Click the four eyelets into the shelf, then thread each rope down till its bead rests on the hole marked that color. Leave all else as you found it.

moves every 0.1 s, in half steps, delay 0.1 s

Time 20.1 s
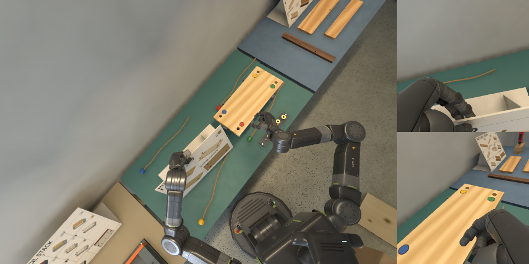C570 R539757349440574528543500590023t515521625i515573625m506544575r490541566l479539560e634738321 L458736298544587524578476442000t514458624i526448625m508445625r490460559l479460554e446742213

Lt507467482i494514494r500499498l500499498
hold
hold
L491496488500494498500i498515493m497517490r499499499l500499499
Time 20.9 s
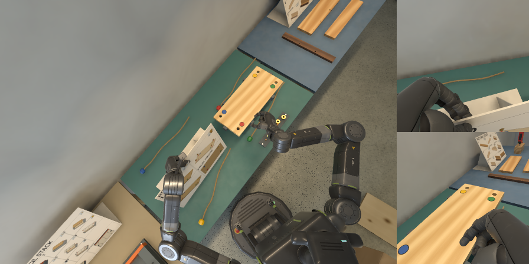C570 R539758349440574528543500590023t515521625i515573625m506544575r490541566l479539560e634739321 L454736294541586529584476452000t514458624i522447625m506446625r490459556l478458551e444739209

L461496463500470500500e489490466
L464498465500470500500e487482460
L466498464500470500500e490488465
L470512466500474500500e491504469
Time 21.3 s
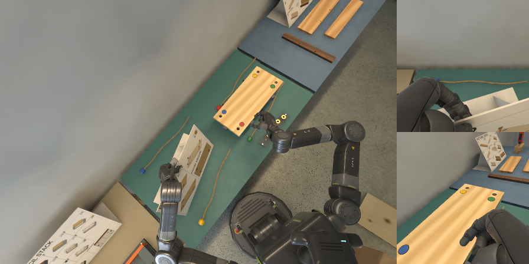C570 R539758349440574528543500590023t515521625i515573625m506544575r490541566l479539560e633739321 L445736287535586537592476470000t514458624i522447625m506446625r490457556l478458551e441737201

L473528471500478500500e493514469
L480556482498486498500
L487566495
L490564500
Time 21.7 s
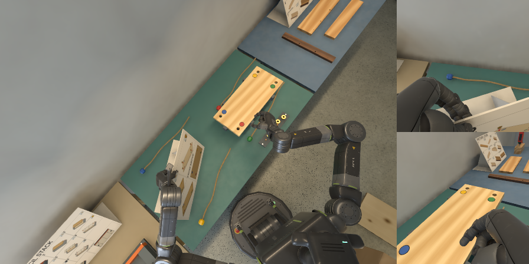C570 R539757349439574529543500591023t515521625i515573625m506544575r490541566l479539560e634738321 L440744283530586541595475483000t515458624i522446625m506446625r490457556l478458551e440739195

L492542502
L496518499
L500506498
L502496498
